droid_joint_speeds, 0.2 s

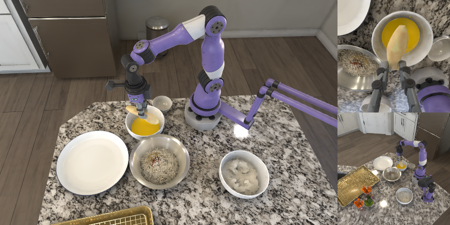R joints 33 4 112 -11 70 39, 223 -116 1056, -6 12 -99, -88 -48 0, 17. Camera 565 249 1688, -50 -37 -79, -64 77 4

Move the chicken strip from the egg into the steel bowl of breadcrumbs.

[-0.77, 0.10, -0.21, -0.20, 0.05, 0.80, 0.80]
